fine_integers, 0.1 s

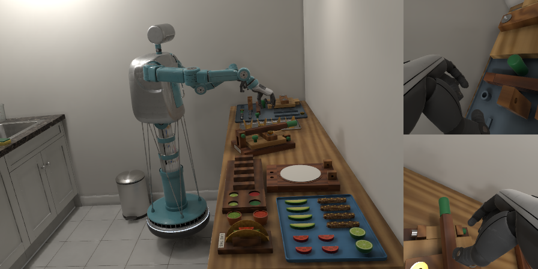R 701 -376 224, 4 16 -99, 97 -25 0, 28, tips 14 17 124, 15 77 125, 6 43 74. L 552 418 144, 1 7 -100, -55 -83 -6, 28, tips 16 -17 107, 16 -76 107, 6 -44 74. Base. Camera 685 -2318 734, -17 93 -31, 98 15 -11
70073,-37623,22366,-23977,-18516,-1967,2849,1449,1686,12417,1480,7748,12539,619,4323,7372,55217,41766,14449,-29482,8803,172,2834,1637,-1687,10657,1641,-7649,10711,617,-4394,7381,0,0,0

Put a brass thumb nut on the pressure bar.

70296,-37492,22252,-23972,-18517,-1942,2823,1463,1726,12420,1482,7751,12537,621,4326,7386,55424,41878,14271,-29494,8799,221,2831,1630,-1658,10624,1638,-7655,10706,619,-4361,7324,-1995,-1321,261
